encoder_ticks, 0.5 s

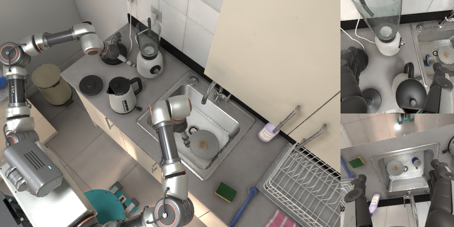R joints 130 25 -101 87 126 -98 -29, 579 -150 393, 0 0 -100, 0 100 0, 126, tips 0 -75 145, 23 74 147, 0 74 147, -23 74 147. L joints 131 54 -120 87 -85 58 -65, 693 352 336, 66 -6 -75, -11 -99 -1, 126, tips 0 84 140, 23 -83 141, 0 -84 141, -23 -84 141. Torso joints 731. Base. Camera 251 -422 1441, 32 30 -90, 74 -67 4
3526,2331,896,3036,3477,929,1719,126,0,-75,145,23,74,147,0,74,147,-23,74,147,3540,2664,678,3034,1083,2704,1311,126,0,84,140,23,-83,141,0,-84,141,-23,-84,141,731,0,0,2048

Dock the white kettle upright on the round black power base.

3526,2331,895,3037,3477,930,1720,126,0,-75,145,23,74,147,0,74,147,-23,74,147,3512,2722,662,3196,1103,2712,1280,126,0,83,140,23,-81,142,0,-82,142,-23,-82,142,732,0,0,2048
